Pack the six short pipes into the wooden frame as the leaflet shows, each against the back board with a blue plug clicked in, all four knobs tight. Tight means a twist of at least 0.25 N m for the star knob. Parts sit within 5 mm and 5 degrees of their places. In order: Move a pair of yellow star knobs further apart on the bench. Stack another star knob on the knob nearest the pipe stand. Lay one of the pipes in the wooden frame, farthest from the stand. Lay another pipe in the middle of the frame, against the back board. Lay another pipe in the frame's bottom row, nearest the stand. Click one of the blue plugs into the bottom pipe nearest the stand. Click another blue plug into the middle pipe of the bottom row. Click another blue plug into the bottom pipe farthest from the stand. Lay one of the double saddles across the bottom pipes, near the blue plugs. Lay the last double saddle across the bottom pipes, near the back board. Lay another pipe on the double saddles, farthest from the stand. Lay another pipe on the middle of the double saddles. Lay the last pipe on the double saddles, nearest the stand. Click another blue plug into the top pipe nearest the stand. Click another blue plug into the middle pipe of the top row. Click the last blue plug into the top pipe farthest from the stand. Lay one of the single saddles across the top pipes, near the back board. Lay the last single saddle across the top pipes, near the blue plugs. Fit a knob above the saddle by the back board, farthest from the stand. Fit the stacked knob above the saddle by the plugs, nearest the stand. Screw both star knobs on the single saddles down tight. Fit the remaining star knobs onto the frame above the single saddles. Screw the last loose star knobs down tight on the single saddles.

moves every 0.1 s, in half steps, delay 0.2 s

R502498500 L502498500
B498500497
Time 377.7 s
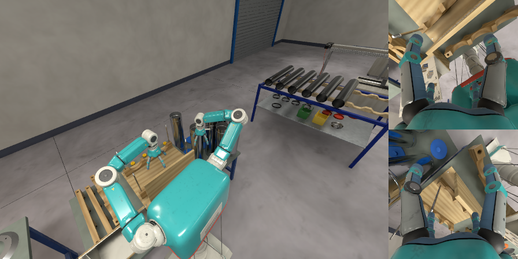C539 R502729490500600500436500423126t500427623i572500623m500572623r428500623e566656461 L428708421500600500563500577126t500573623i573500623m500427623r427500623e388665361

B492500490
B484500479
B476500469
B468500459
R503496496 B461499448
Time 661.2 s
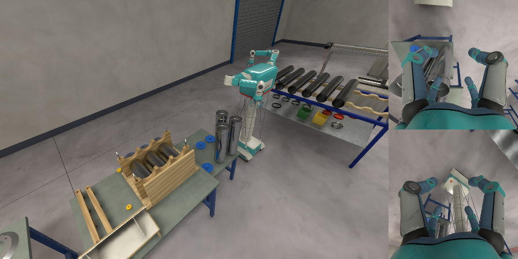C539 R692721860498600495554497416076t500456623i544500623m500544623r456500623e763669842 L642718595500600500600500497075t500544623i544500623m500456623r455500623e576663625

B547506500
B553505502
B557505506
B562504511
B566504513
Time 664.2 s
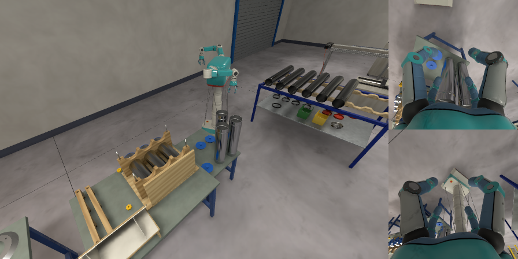C539 R507721933501600494590497457076t500456623i544500623m500544623r456500623e577669955 L604718681500600500586500550075t500544623i544500623m500456623r455500623e532663671

B544505572
L502498500 B546507569
B545507564
B543506560
B541508554
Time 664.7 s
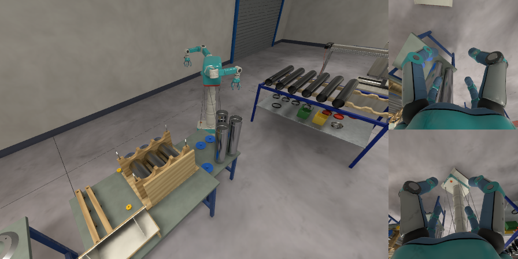C539 R448721913503600495599497486076t500456623i544500623m500544623r456500623e509669955 L616718702501600500567500574075t500544623i544500623m500456623r455500623e551663671

L502498500 B539509545
B535510540
B530509533
R504498503 B524510523
R505496505500500500500 L502498502 B519512511
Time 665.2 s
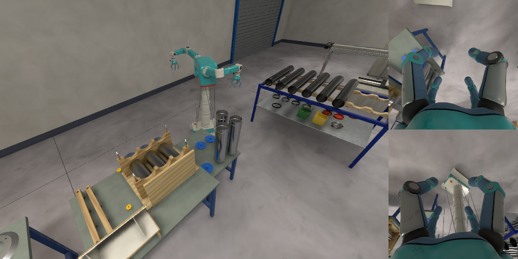C539 R409721888504600496600497508076t500456623i544500623m500544623r456500623e455669941 L620718720501600500549500587075t500544623i544500623m500456623r455500623e565663676

R504496501 B512512501
B505513492
B505513492
B512513501
B523513509
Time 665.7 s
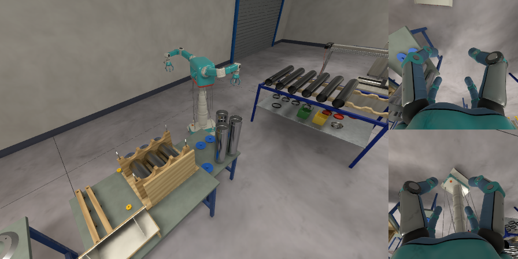C539 R397721879504600496599496515076t500456623i544500623m500544623r456500623e441669936 L618718725501600500543500590075t500544623i544500623m500456623r455500623e565663677

B535511510
B545510514
B552508520
R500498500 B557508525
R500498496 B559508526
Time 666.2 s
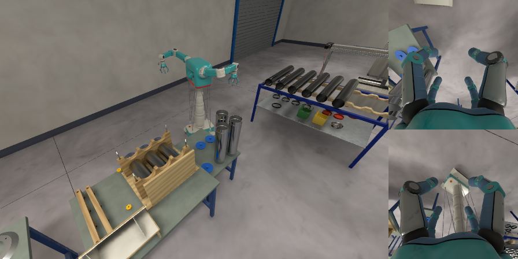C539 R372721857505600496596497527076t500456623i544500623m500544623r456500623e405669916 L610718730500600500532500595075t500544623i544500623m500456623r455500623e561663675

B557507526
B552507523
B544507515
R504496503 L504500501 B534508506
B523508497
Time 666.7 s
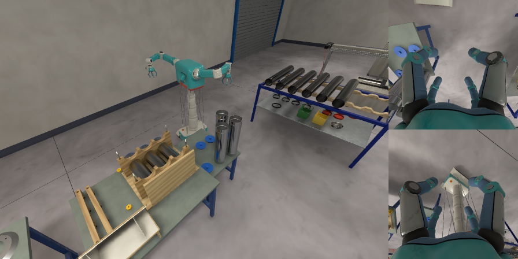C539 R336721820505600497590496543076t500456623i544500623m500544623r456500623e361669885 L592718735501600500516500599075t500544623i544500623m500456623r455500623e553663673

B510509488
hold
hold
hold
hold
